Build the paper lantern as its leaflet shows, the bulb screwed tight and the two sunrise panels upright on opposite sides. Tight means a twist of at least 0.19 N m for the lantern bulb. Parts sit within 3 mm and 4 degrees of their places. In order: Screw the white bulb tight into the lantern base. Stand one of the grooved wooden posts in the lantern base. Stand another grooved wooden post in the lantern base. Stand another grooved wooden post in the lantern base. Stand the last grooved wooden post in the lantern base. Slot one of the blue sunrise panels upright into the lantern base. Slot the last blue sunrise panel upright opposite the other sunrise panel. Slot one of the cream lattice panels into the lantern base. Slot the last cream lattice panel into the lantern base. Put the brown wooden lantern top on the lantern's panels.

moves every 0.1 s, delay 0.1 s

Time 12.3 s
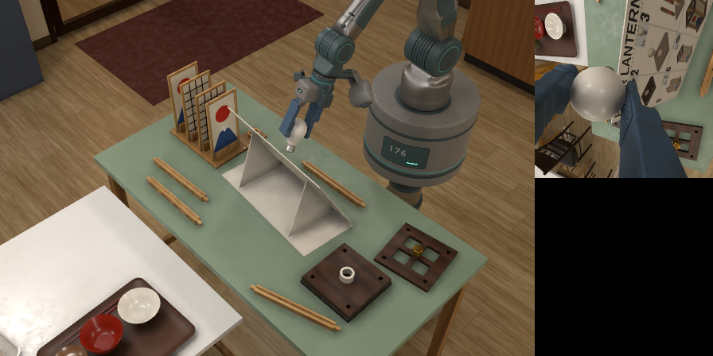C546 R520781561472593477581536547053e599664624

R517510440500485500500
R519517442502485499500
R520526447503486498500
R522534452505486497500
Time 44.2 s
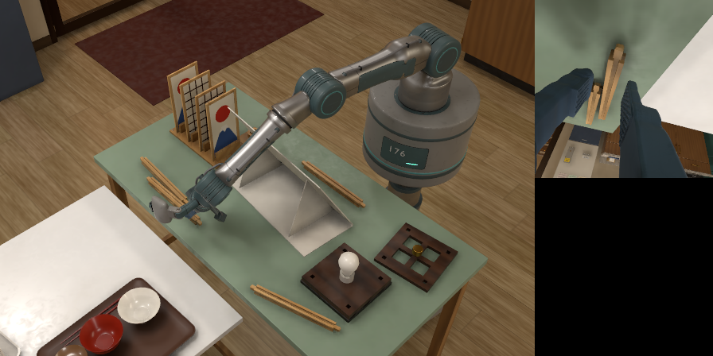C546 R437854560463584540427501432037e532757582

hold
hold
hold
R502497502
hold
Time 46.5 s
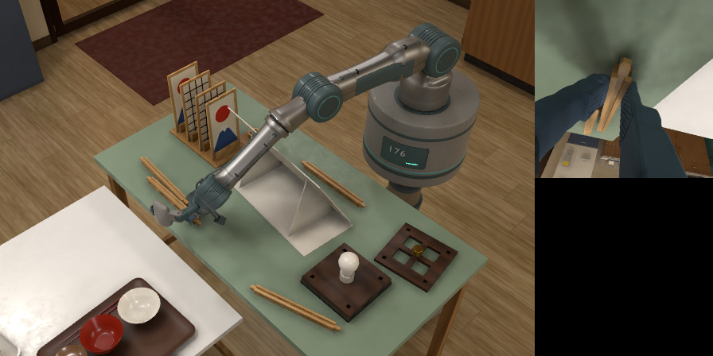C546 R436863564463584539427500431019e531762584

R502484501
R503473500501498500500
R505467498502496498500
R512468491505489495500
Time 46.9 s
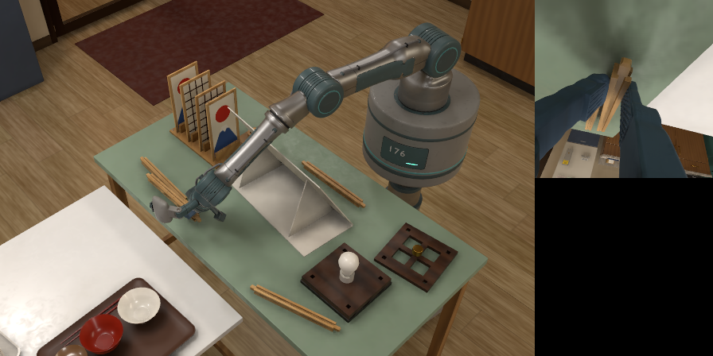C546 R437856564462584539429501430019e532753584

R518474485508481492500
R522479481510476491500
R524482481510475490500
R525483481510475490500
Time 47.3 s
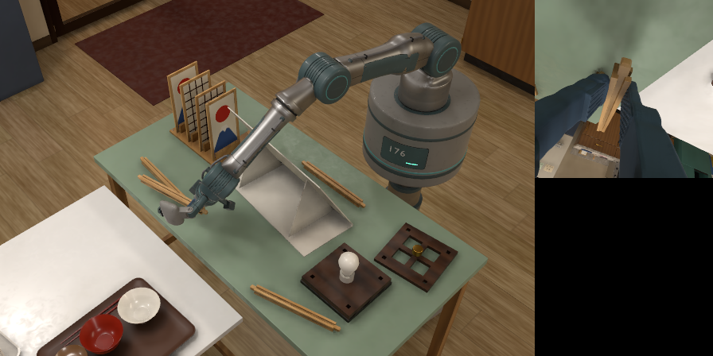C546 R442847558461584538449515415019e535743581

R526482481510475490500
R527480481510475490500
R528479481511475490500
R529478481511475490500
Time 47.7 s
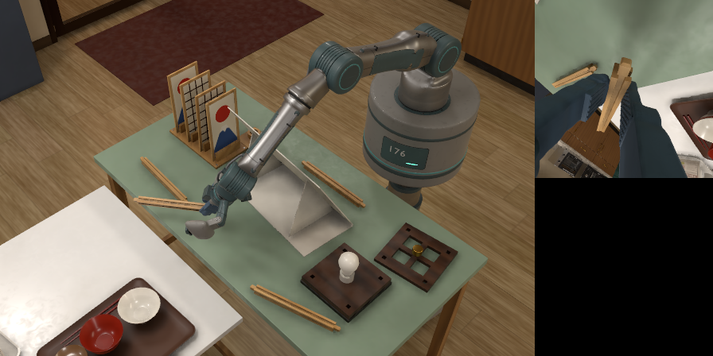C546 R453840550459584535487533406019e541732577

R530477481511475491500
R530477481512476491500
R531477482513476491500
R532478482513476490500
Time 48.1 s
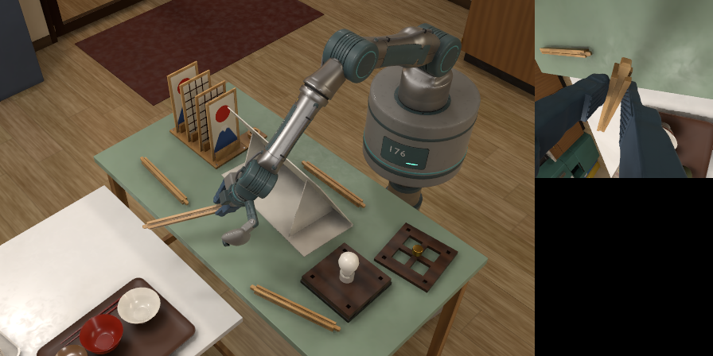C546 R465831541458584534527547416019e549722574

R533477482513476490500
R533478482514477490500
R533478482515477491500
R534480482515477491500
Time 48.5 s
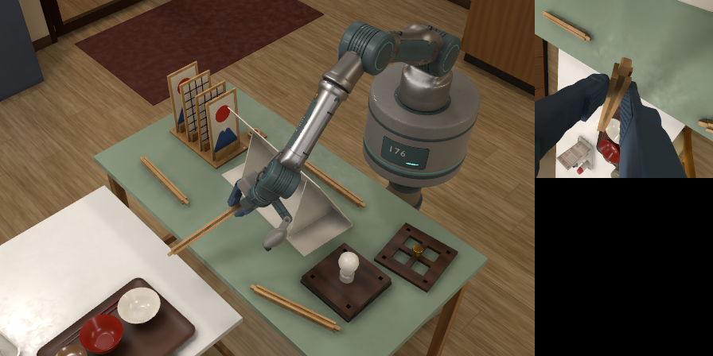C546 R478822533457583535561555443019e558714571

R534480482515478490500
R535481483516478490500
R534480483517479491500
R535481483517479491500
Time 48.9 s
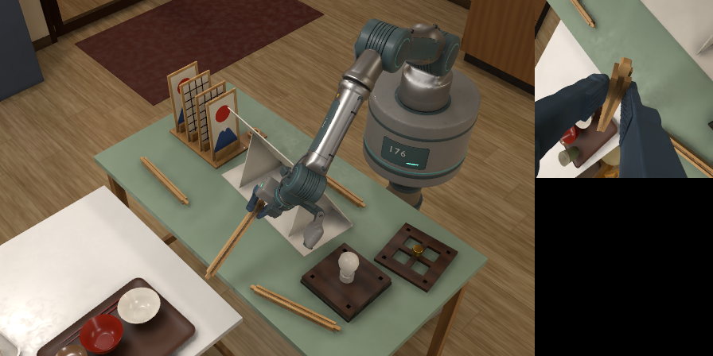C546 R492814525457581538582553481019e567710567

R535483483518480490500
R535483483519480490500
R534484484520481491500
R534483485521482492500
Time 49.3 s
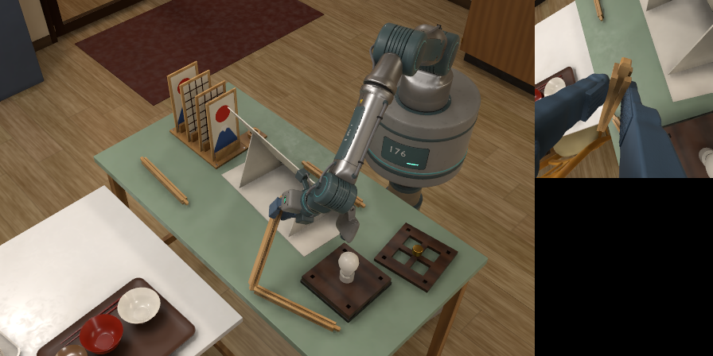C546 R507807517455577546589540521019e575710561

R533483486522483493500
R531484488522485494500
R529486490522487494500
R525490491519489496500
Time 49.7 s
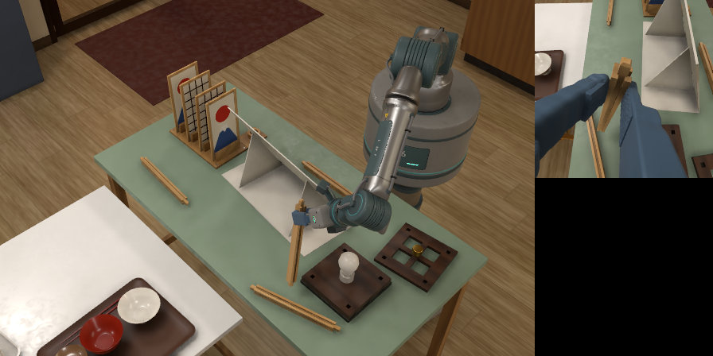C546 R522799510449565557582515555019e586717553

R520496493515492497500
R513502497510495498500
R506506500506497499500
R502505501
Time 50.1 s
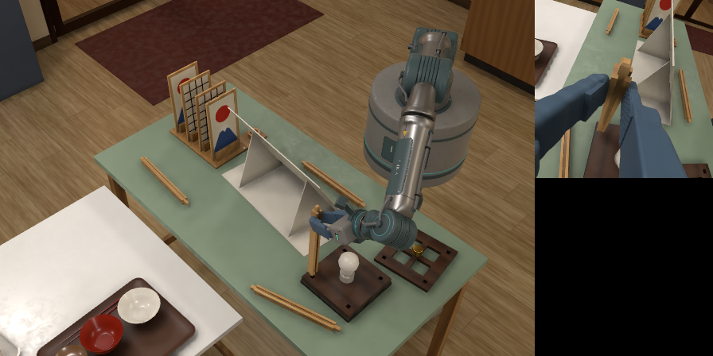C546 R529799507446555563575499566019e590723549

hold
hold
hold
hold
hold
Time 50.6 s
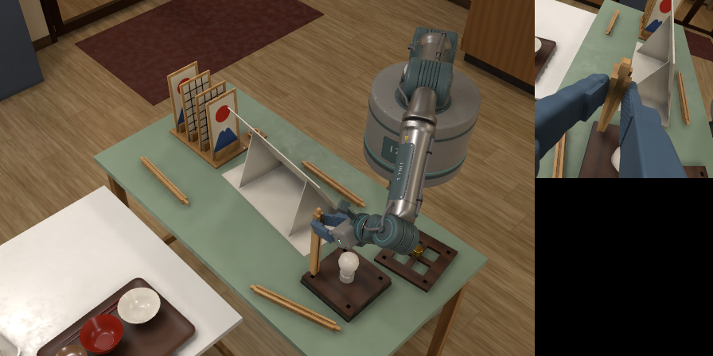C546 R529800506445554564575498566019e590723548

R499499502
hold
R499499502
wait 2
R500499501
R500501501
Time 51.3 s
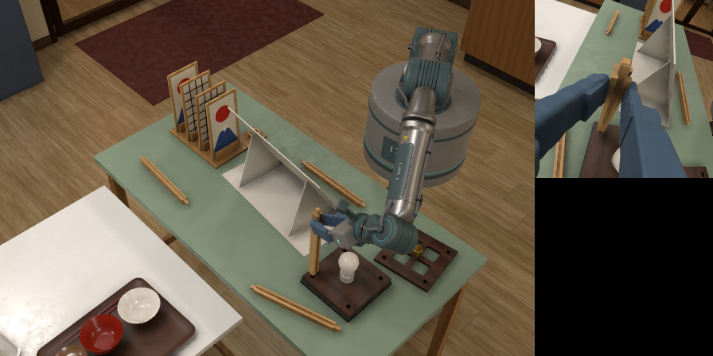C546 R529800507445554564575498566019e590723548

R500504502
R500505502
R500504502
R500504501
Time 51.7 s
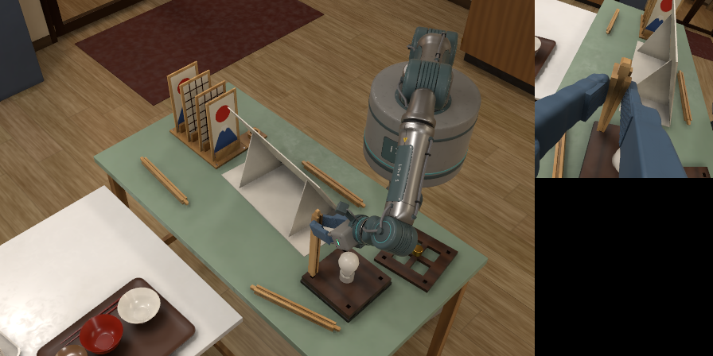C546 R529802507445554564575498566019e589724548

R500504501
R500504502
R500503502
R500503502
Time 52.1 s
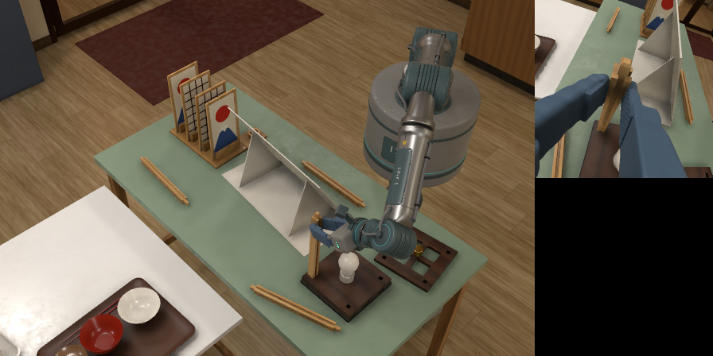C546 R529804507445554564575498566019e589726547

R500504501
R500504501
R500504501
R500503501
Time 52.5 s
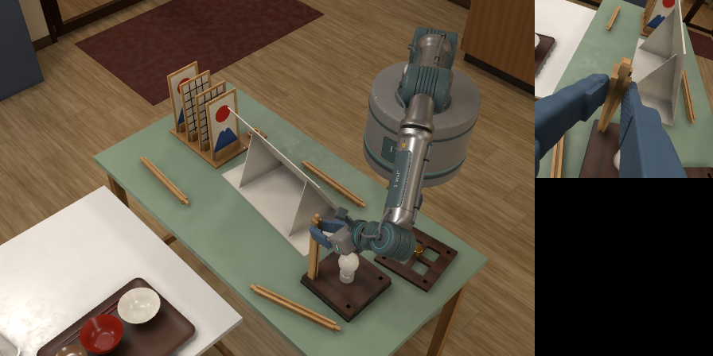C546 R529806507445554564575498566019e589727547

hold
R500502502
R500499502
hold
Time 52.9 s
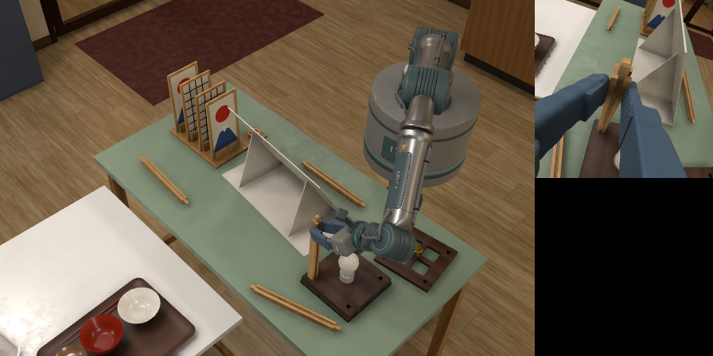C546 R529807507445554564575498566019e589728547

hold
hold
hold
R500499501
R500499501500500500518
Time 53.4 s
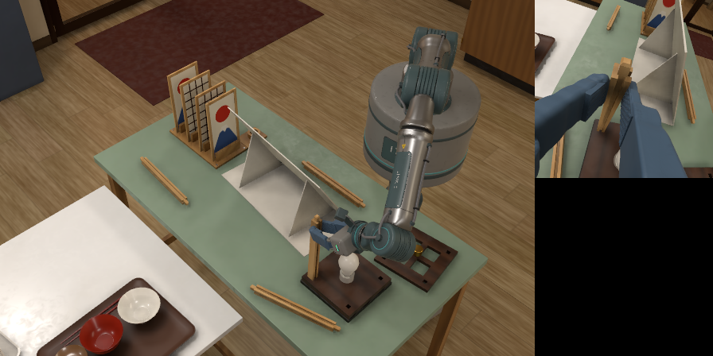C546 R529807507445554564575498566019e589727547

hold
hold
hold
R501498502
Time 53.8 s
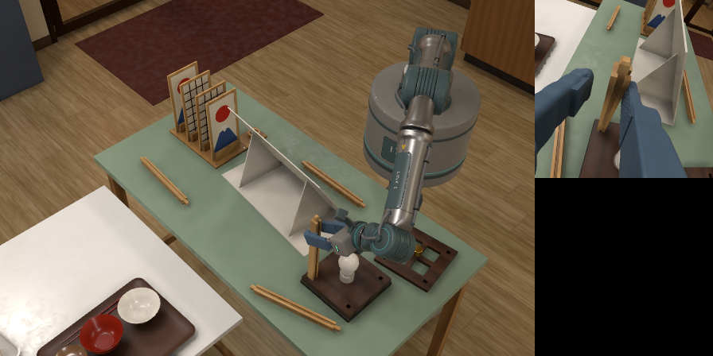C546 R529807507445554564575498566037e589727547

R502499503
R502499503
hold
hold
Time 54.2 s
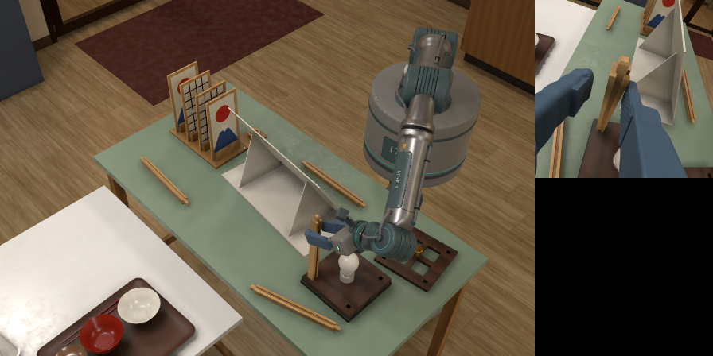C546 R529807507445554564575498566037e589727547

R503493501
R507486499
R511476494
R512471490498501500500
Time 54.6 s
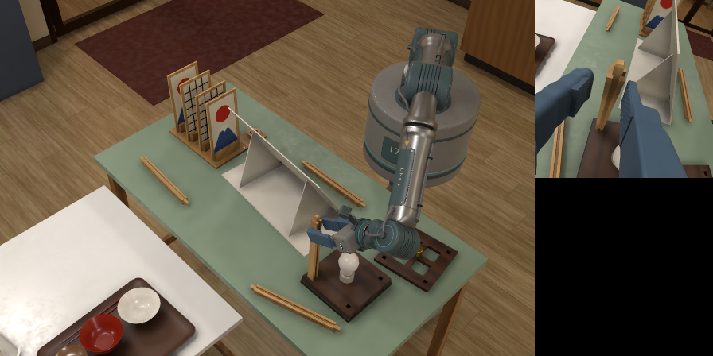C546 R531803506445554564575498566037e590725547

R510479485491504502500
R506494482484508504500
R499510482478511505500
R493522484475513505500
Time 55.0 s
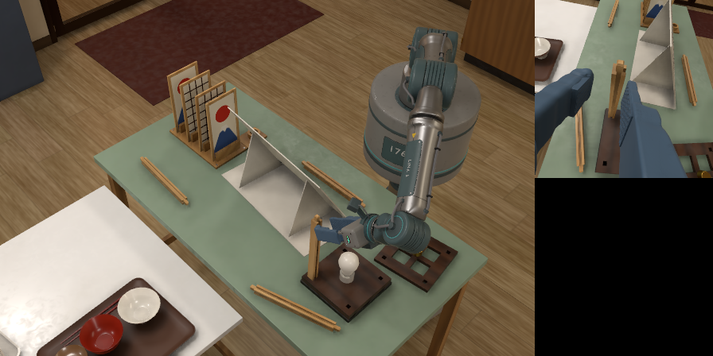C546 R535797499448562558580512559037e592723548

R489527486475516506500
R487527487476517507500
R486526488477518507500
R485523490478519507500
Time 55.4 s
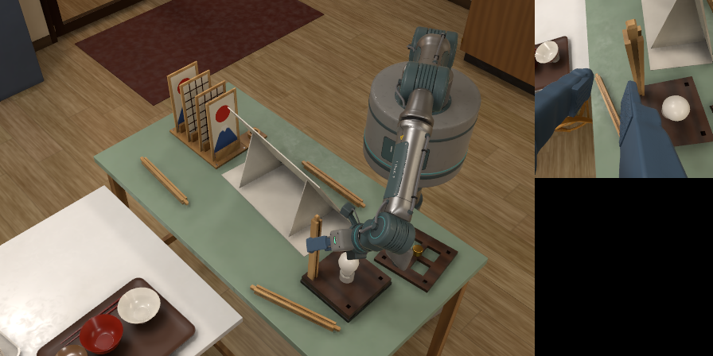C546 R530809492453575546588537530037e588726548

R485522491478520507500
R485522491479521508500
R486521492481522507500
R487520493482522507500
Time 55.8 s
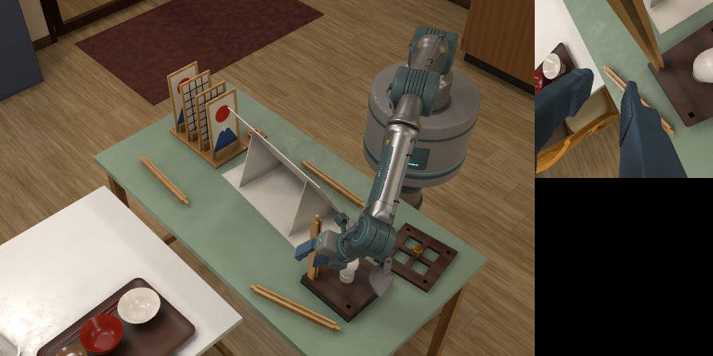C546 R524819488457583536586550488037e583729548

R489520494482523507500
R491519495482524506500
R492519496483524505500
R492518495484524505500
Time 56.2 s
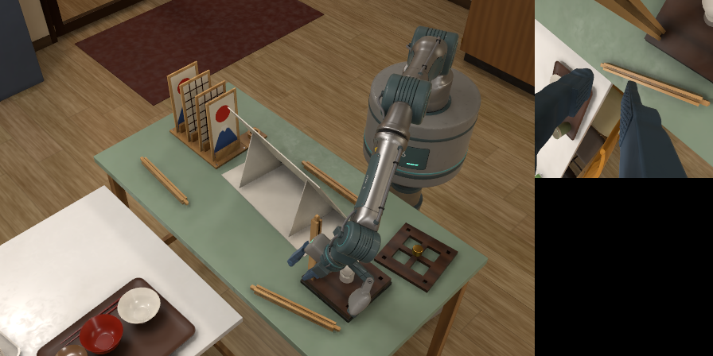C546 R519828485461587529569549447037e579735548

R493518496485525505500
R494519497485525505500
R494518497485525505500
R495517498486526504500
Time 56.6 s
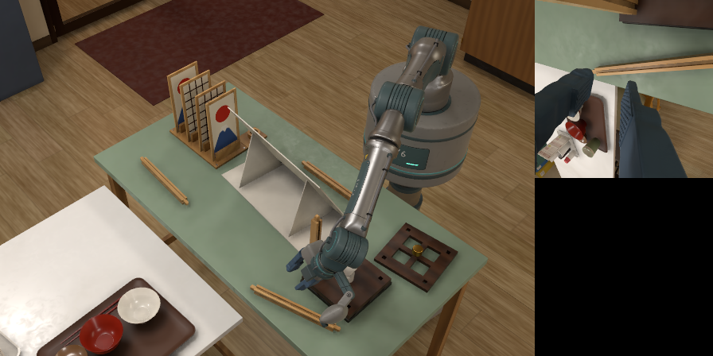C546 R516837482464590524540538417037e576741548

R495516499486527503500
R495517499487527503500
R496515499487527502500
R498515499488526501500
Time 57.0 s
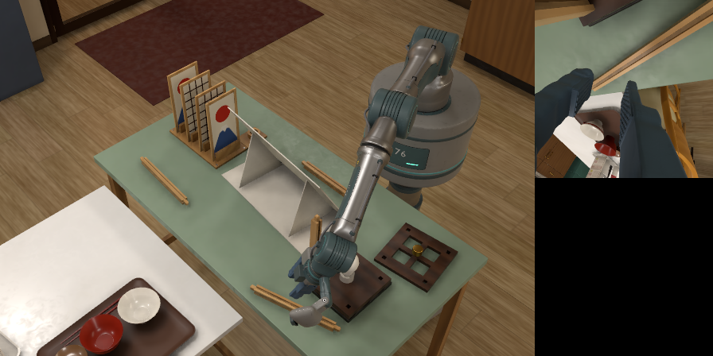C546 R513844481469593520500521402037e573746548

R497513499488526500500
R498513499489525500500
R498512499491521500500
R500511499493517499500
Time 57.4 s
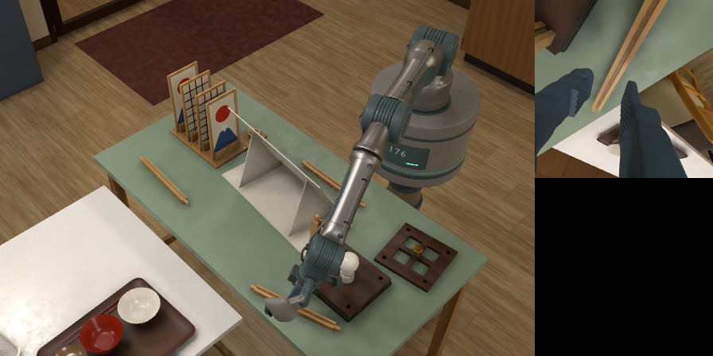C546 R512850480475596515463505407037e570751549

R500511500495511499500
R500509501497506500500
R500505502
R501501502
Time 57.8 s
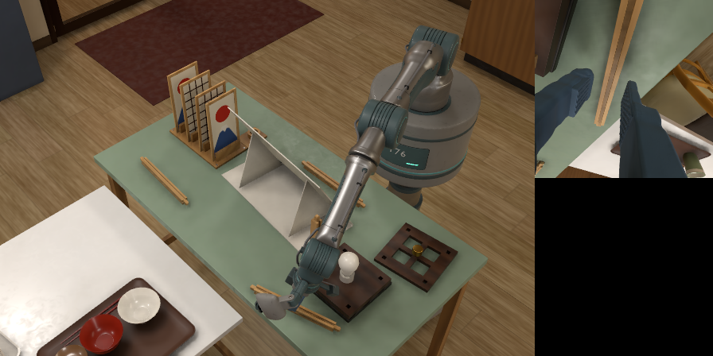C546 R512855480478597513450500414037e568756549

R501498502500500500500
hold
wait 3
R502498501
hold
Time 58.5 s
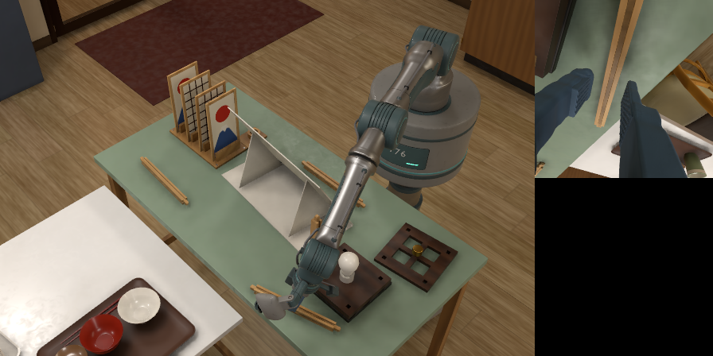C546 R512856480478597513450500414037e568756549

R502498502
hold
hold
hold
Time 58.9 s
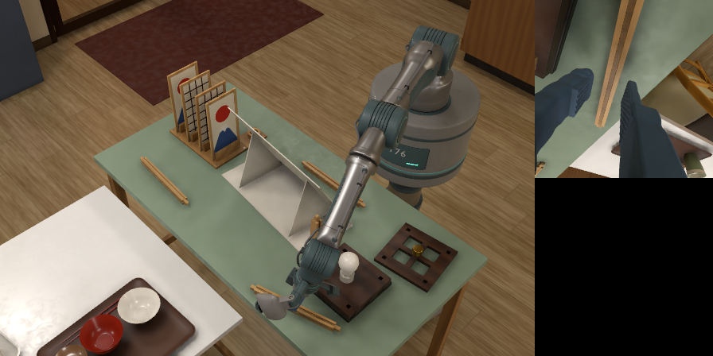C546 R512855480478597513450500414037e568756549

R499504503
R497510505500500500503
R497515506500500500503
R499516505500500500491
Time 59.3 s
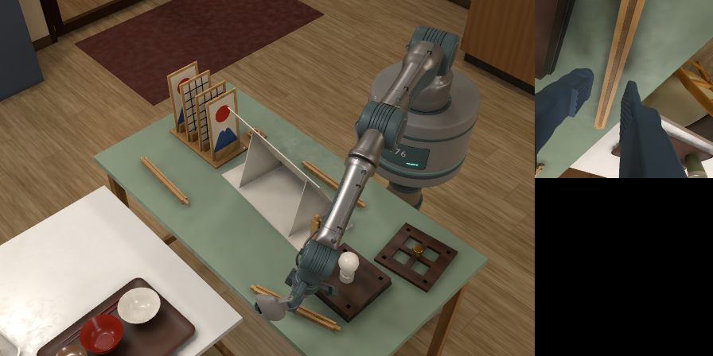C546 R511858480478597514450501414037e568758549

R502514506
R503509506
R503503505
hold
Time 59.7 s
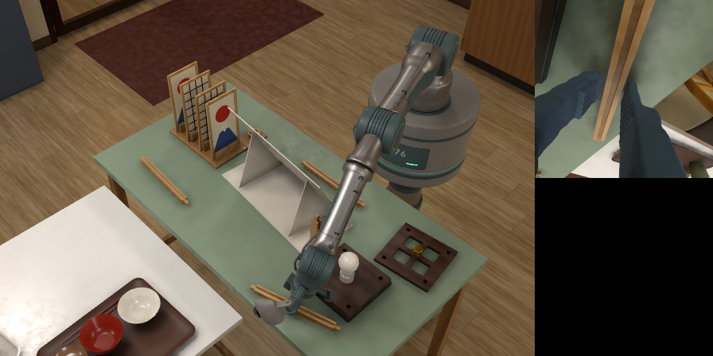C546 R511864482478597514450501414028e567761549

hold
R501498502500500500482
hold
hold
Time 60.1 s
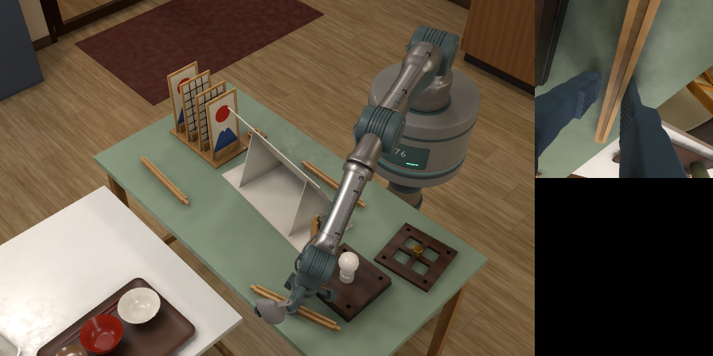C546 R511864483478597514450501414028e567760549

hold
hold
hold
R502492501
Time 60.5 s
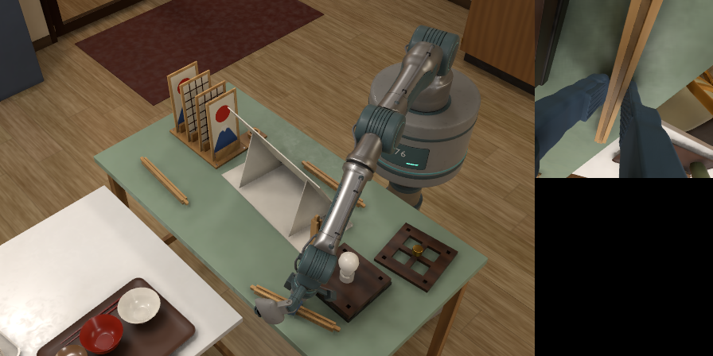C546 R511864483478597514450501414019e567760549

R502484501
R501472500500497501500
R501465499501494502500
R502465494503486504500
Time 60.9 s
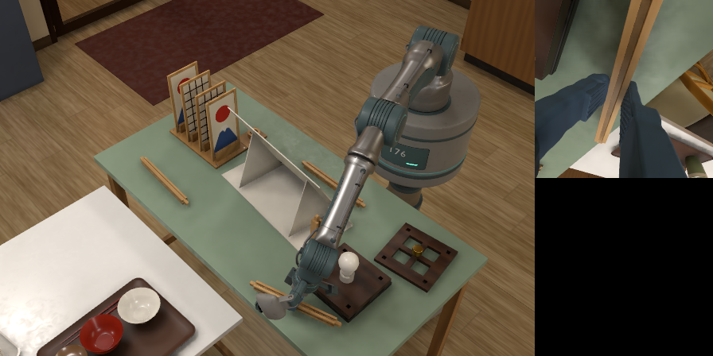C546 R511857482477596513452500412019e568754549

R503471490506477506500
R504477487508473508500
R505480486508472508500
R506484487508472508500
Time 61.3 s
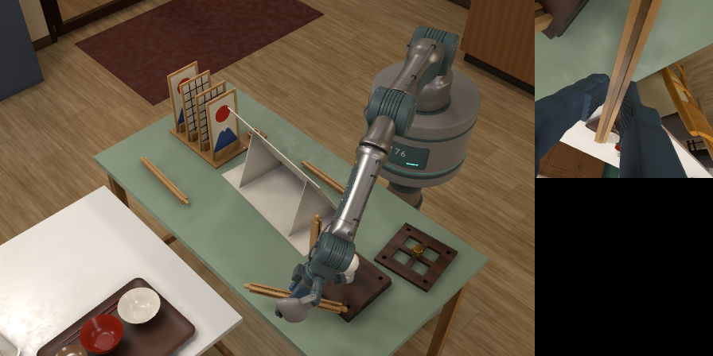C546 R512845476462592511489507401019e574744548

R506485487509473508500
R507487488510473508500
R508489488511473508500
R509490489511473507500
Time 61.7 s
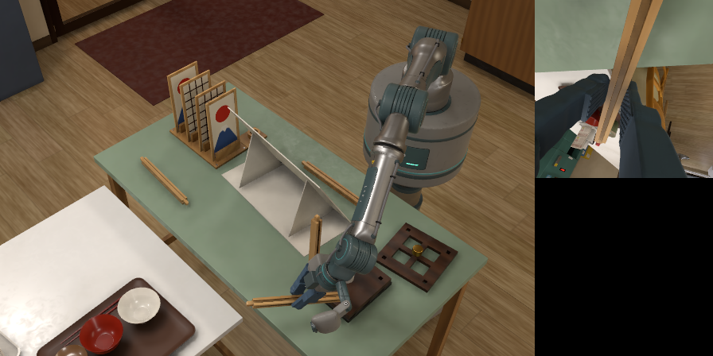C546 R515840471450586506523520405019e578741546

R511491490512474507500
R511492491512474507500
R513493491513474507500
R514493493514475507500
